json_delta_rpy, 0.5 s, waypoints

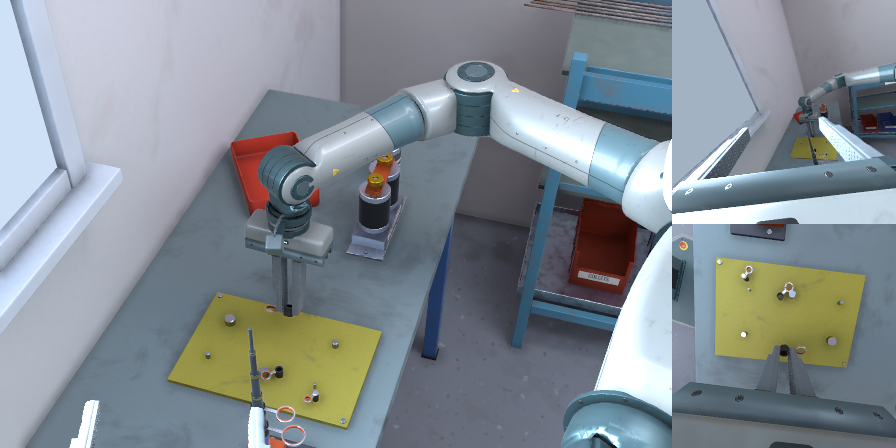R 636 -47 62, -1 7 -100, 98 21 0, 16. L 412 428 480, 60 -78 -17, -80 -58 -17, 128. Base. Camera 69 715 1097, 39 -63 -67, -85 -53 0

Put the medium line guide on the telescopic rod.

{"right": {"position": {"x": -6.9, "y": 5.5, "z": -2.7}, "rotation": {"roll": 19.4, "pitch": 4.1, "yaw": -13.1}, "grip": 0.00}, "left": {"position": {"x": 0.4, "y": 0.7, "z": -0.1}, "rotation": {"roll": 0.1, "pitch": 0.0, "yaw": 0.0}}, "base": {"forward": 0.0, "left": -0.1, "turn_left": 0.0}}
